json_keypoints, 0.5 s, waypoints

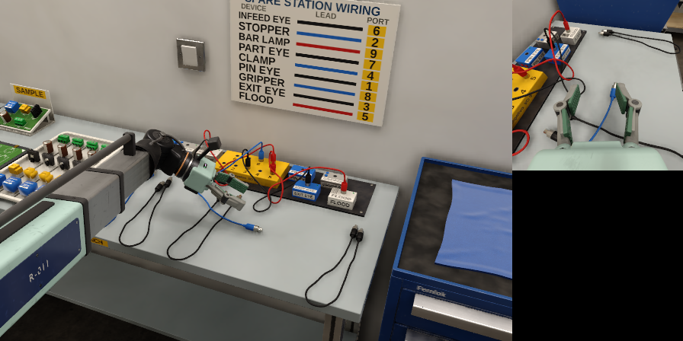R 790 -53 72, 27 -82 -50, -95 -32 0, 60. Base. Camera -130 -475 753, 79 33 -52, 39 -92 1
{"arm": {"points": [757.4, 45.9, 131.6, 828.3, -40.1, 71.6, 752.0, -65.4, 71.6]}, "base": [0.0, 0.0, 0.000]}

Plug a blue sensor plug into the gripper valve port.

{"arm": {"points": [762.8, 20.6, 89.7, 789.8, -82.7, 29.8, 741.4, -83.9, 29.7]}}
